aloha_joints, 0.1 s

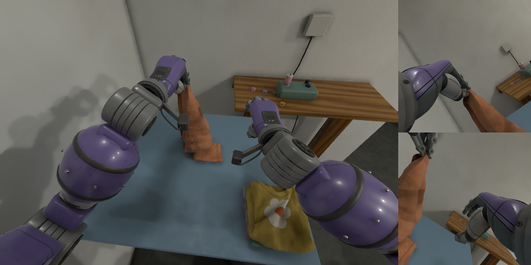R joints 54 38 -53 127 -13 -70 62, 533 -84 191, 59 5 -81, 80 7 59, 55, tips 15 12 125, 21 82 125, 4 82 125, -12 82 122. L joints 44 23 -23 129 -3 -62 30, 561 108 282, 70 -10 -71, -70 10 -71, 0, tips 14 -40 124, 22 -49 125, 3 -48 126, -13 -47 122. Torso joints 459. Base. Head 8 48. Camera 152 11 544, 66 9 -74, 14 -99 0
[0.766, 0.394, -0.403, 2.254, -0.051, -1.091, 0.530, 0.00, 0.014, -0.040, 0.124, 0.022, -0.049, 0.125, 0.003, -0.048, 0.126, -0.013, -0.047, 0.122, 0.937, 0.655, -0.917, 2.211, -0.228, -1.227, 1.081, 0.58, 0.015, 0.012, 0.125, 0.021, 0.082, 0.125, 0.004, 0.082, 0.125, -0.012, 0.082, 0.122, 0.459, 0.000, 0.000, 0.000, 0.139, 0.836]

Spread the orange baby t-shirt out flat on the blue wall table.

[0.766, 0.394, -0.403, 2.254, -0.051, -1.090, 0.530, 0.00, 0.022, -0.081, 0.098, 0.017, -0.022, 0.111, 0.006, -0.034, 0.117, -0.013, -0.047, 0.122, 0.937, 0.654, -0.917, 2.211, -0.228, -1.227, 1.081, 0.58, 0.015, 0.011, 0.124, 0.021, 0.083, 0.126, 0.004, 0.082, 0.125, -0.012, 0.082, 0.122, 0.459, 0.000, 0.000, 0.000, 0.139, 0.836]
